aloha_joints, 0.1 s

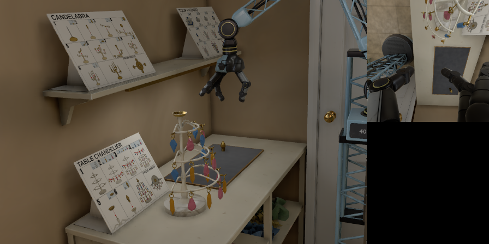R joints 95 17 17 108 -6 56 19, 148 -576 434, 0 1 -100, -10 -100 -1, 66, tips 0 -46 176, 30 125 157, 0 44 178, -30 124 157. Torso joints 653. Base. Camera 1775 3 788, -87 -43 -26, -43 90 -5
[1.665, 0.299, 0.291, 1.891, -0.099, 0.979, 0.338, 0.43, 0.000, -0.046, 0.176, 0.030, 0.125, 0.157, 0.000, 0.044, 0.178, -0.030, 0.124, 0.157, 0.653, 0.000, 0.000, 0.000]

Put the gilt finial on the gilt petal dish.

[1.667, 0.298, 0.291, 1.890, -0.097, 0.979, 0.335, 0.43, 0.000, -0.046, 0.175, 0.030, 0.125, 0.157, 0.000, 0.043, 0.178, -0.030, 0.124, 0.158, 0.653, -0.011, 0.001, -0.101]
